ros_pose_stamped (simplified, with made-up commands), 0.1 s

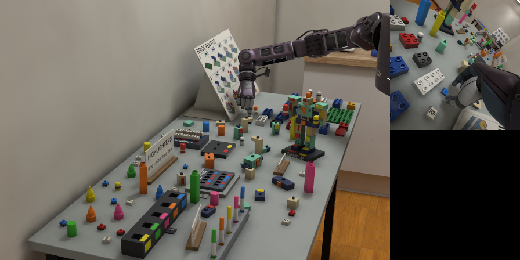R 400 -448 821, 0 0 -100, 24 97 0, 15, tips 12 20 105, 13 58 105, 5 36 63, -9 34 56, -18 33 50. Base. Camera 969 1566 1519, -17 -92 -35, -98 18 1
pose: {position: {x: 0.4005, y: -0.4481, z: 0.8206}, orientation: {x: -0.123, y: -0.992, z: -0.001, w: 0.001}}
gripper: {position: 0.0146}
thumb: {thumb_x: 0.0121, thumb_y: 0.0200, thumb_z: 0.1046}
index: {index_x: 0.0128, index_y: 0.0580, index_z: 0.1052}
middle: {middle_x: 0.0050, middle_y: 0.0364, middle_z: 0.0627}
ring: {ring_x: -0.0085, ring_y: 0.0335, ring_z: 0.0557}
little: {little_x: -0.0176, little_y: 0.0330, little_z: 0.0498}
base: {forward: 0.0000, left: 0.0000, turn_left: 0.000}

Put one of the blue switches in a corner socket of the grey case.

pose: {position: {x: 0.4006, y: -0.4471, z: 0.8162}, orientation: {x: -0.124, y: -0.992, z: 0.001, w: -0.001}}
thumb: {thumb_x: 0.0123, thumb_y: 0.0203, thumb_z: 0.1039}
index: {index_x: 0.0126, index_y: 0.0583, index_z: 0.1052}
middle: {middle_x: 0.0050, middle_y: 0.0364, middle_z: 0.0628}
ring: {ring_x: -0.0086, ring_y: 0.0334, ring_z: 0.0561}
little: {little_x: -0.0181, little_y: 0.0329, little_z: 0.0494}
base: {forward: 0.0000, left: 0.0001, turn_left: 0.000}
